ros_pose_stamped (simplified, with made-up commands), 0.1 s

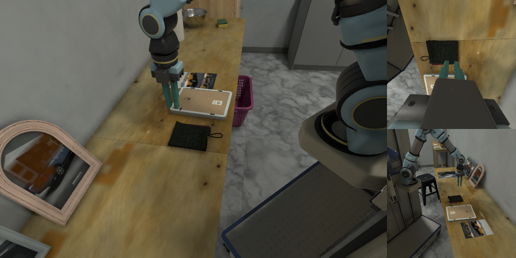R 419 -510 812, 0 -1 -100, 61 -79 1, 13. Camera 620 -26 1205, -34 -63 -70, -84 54 -7
pose: {position: {x: 0.4189, y: -0.5099, z: 0.8117}, orientation: {x: 0.947, y: 0.323, z: 0.000, w: 0.003}}
gripper: {position: 0.0129}

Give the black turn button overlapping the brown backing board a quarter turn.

pose: {position: {x: 0.3929, y: -0.5522, z: 0.7930}, orientation: {x: 0.938, y: 0.347, z: -0.001, w: 0.003}}
